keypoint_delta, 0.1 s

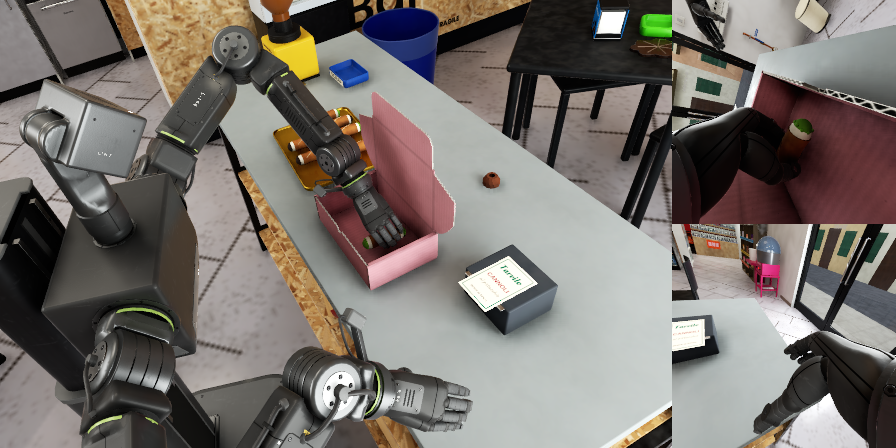R 42 652 323, 17 87 47, 94 0 -34, 81, tips 13 -10 103, 18 89 104, 3 90 105, -11 90 102, -24 88 86. L 4 776 727, 38 92 9, -24 0 97, 25, tips 13 -21 105, 17 -59 105, 3 -58 105, -11 -57 102, -23 -55 92. Base. Camera 812, -9 70 71, 99 13 0

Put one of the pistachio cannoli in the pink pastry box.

R500500500t500500500i500500500m500500500r500500500l500500500 L502500494498500493495500522t500493498i500503499m500503499r500502500l500499500 B500500500
